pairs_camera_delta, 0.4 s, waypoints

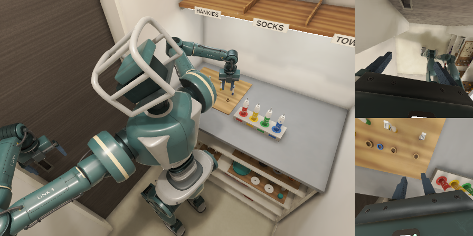R 298 -180 1165, 9 64 77, 98 9 -18, 37. L -530 184 813, 8 64 76, 72 -57 40, 110. Base. Camera 943, -9 -64 -76

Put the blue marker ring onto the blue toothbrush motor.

R: position x=-59 y=-20 z=+106 rotation rx=-2.3 ry=-17.3 rz=-20.6 | L: position x=+0 y=+0 z=+0 | base forward=+0 left=+0 turn_left=+0.0
